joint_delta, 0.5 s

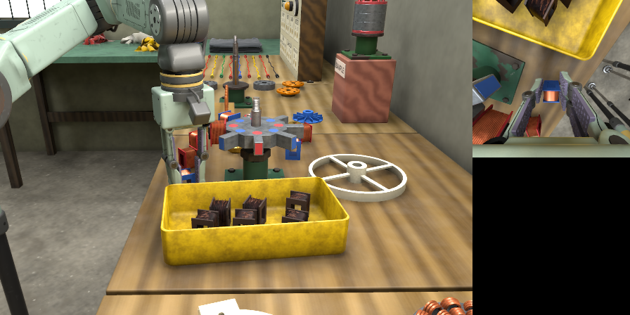R joints -82 108 78 134 69 86 4, 551 63 40, 0 0 -100, -85 -53 0, 29. Torso joints 562. Base. Camera 708 -534 328, -12 92 -38, 99 12 -1

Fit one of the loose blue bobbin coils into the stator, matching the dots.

R525509460475465530477491 B500500500
